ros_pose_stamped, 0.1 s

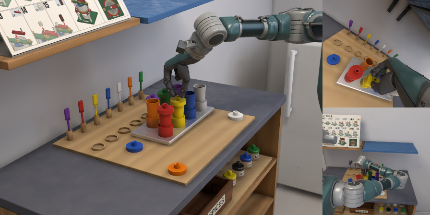R 554 -154 134, -1 -1 -100, 98 -17 -1, 12, tips 15 32 124, 24 57 125, 7 61 125, -10 43 56, -22 41 51. Base. Camera -54 961 613, 47 -79 -38, -86 -50 -2
pose: {position: {x: 0.5544, y: -0.1535, z: 0.1341}, orientation: {x: 0.766, y: 0.643, z: -0.006, w: 0.000}}
gripper: {position: 0.0125}
thumb: {thumb_x: 0.0149, thumb_y: 0.0316, thumb_z: 0.1241}
index: {index_x: 0.0240, index_y: 0.0573, index_z: 0.1249}
middle: {middle_x: 0.0066, middle_y: 0.0610, middle_z: 0.1246}
ring: {ring_x: -0.0101, ring_y: 0.0430, ring_z: 0.0558}
little: {little_x: -0.0217, little_y: 0.0415, little_z: 0.0510}
base: {forward: 0.0000, left: 0.0000, turn_left: 0.000}

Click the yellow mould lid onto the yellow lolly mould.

pose: {position: {x: 0.5318, y: -0.1100, z: 0.1436}, orientation: {x: 0.743, y: 0.669, z: -0.001, w: 0.004}}
gripper: {position: 0.0232}
thumb: {thumb_x: 0.0149, thumb_y: 0.0273, thumb_z: 0.1241}
index: {index_x: 0.0240, index_y: 0.0656, index_z: 0.1250}
middle: {middle_x: 0.0066, middle_y: 0.0661, middle_z: 0.1247}
ring: {ring_x: -0.0101, ring_y: 0.0420, ring_z: 0.0598}
little: {little_x: -0.0217, little_y: 0.0405, little_z: 0.0540}
base: {forward: 0.0000, left: 0.0001, turn_left: 0.000}
